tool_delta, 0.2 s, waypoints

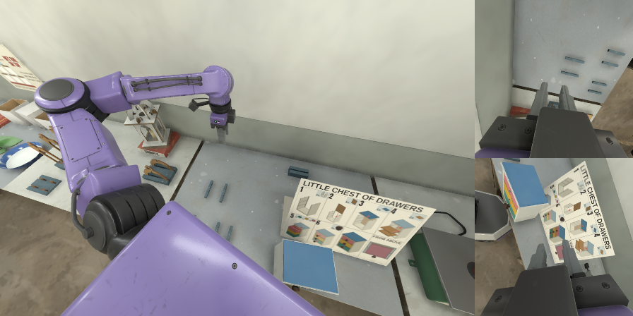R 435 443 -104, -26 70 66, 34 -57 75, 32. L -53 445 427, 0 100 0, -21 1 -98, 24. Base. Camera 771, 0 81 58, 100 0 0

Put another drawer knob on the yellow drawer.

R500500500500500500500 L500500500500499500500 B508501644
